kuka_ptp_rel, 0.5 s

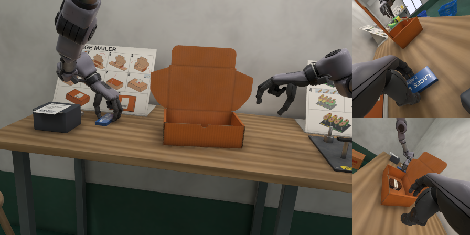R joints -14 27 99 -97 67 98, 344 -178 145, 11 32 -94, 32 89 34, 58, tips 15 10 124, 24 83 125, 5 83 125, -11 40 66, -27 38 59. L joints 28 30 25 -119 84 47, 440 404 15, 0 0 -100, 3 100 0, 43, tips 15 -18 124, 23 -76 126, 5 -76 126, -11 -40 66, -27 -38 59. Torso joints 602. Base. Camera -625 -18 371, 95 14 -29, 16 -99 6

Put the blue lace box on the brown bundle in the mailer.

R: GRIP(57.4)
L: GRIP(25.4)
L: SET_thumb({thumb_x 0.8, thumb_y -13.5, thumb_z -2.1})
L: SET_index({index_x -0.4, index_y 5.6, index_z -1.4})
L: SET_middle({middle_x 0.0, middle_y 7.1, middle_z -2.2})
L: SET_ring({ring_x 0.0, ring_y 0.0, ring_z -4.7})
L: SET_little({little_x -0.1, little_y 0.7, little_z -3.0})
